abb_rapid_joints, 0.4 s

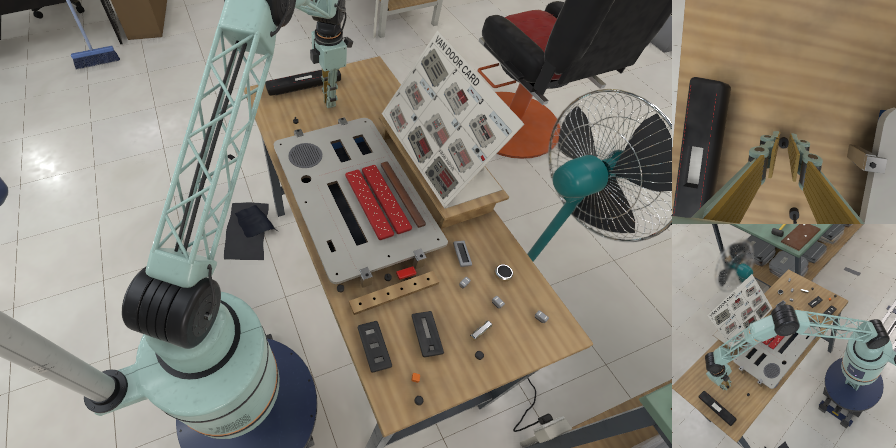R joints 39 53 73 0 54 51, 769 -604 31, 0 0 -100, -100 0 0, 18. Torso joints 30. Base. Camera -403 -177 1036, 53 -20 -82, -36 -93 0
MoveAbsJ [39.2,53.3,72.8,-0.1,53.9,50.6], vmax, fine, tool0;
g_MoveTo 18.1;
Set_torso [29.9];
Set_base [0.0,0.0,0.0];

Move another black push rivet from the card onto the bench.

MoveAbsJ [39.2,53.4,72.9,-0.1,53.7,50.6], vmax, fine, tool0;
g_MoveTo 8.3;
Set_base [-0.1,0.0,0.0];
